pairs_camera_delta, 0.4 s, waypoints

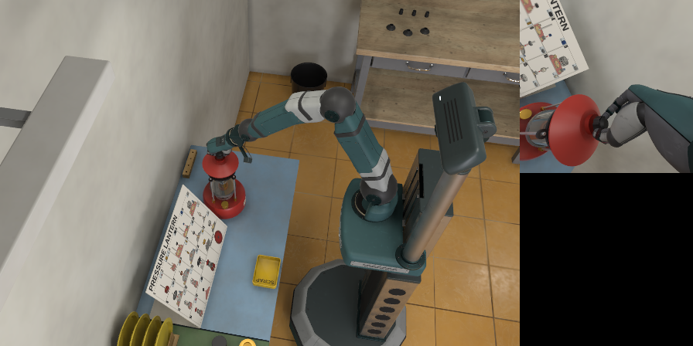R -146 -70 1813, 0 26 97, -100 1 -1, 12, tips 15 28 124, 15 65 125, 6 44 63. Base. Camera 1763, 0 -58 -81

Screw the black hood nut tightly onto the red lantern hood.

position x=+0 y=+1 z=+2 rotation rx=-1.1 ry=+0.6 rz=+0.8 grip=-12 thumb thumb_x=+1 thumb_y=+16 thumb_z=-4 index index_x=+2 index_y=-15 index_z=-5 middle middle_x=+0 middle_y=+0 middle_z=+0 | base forward=+0 left=+0 turn_left=+0.0
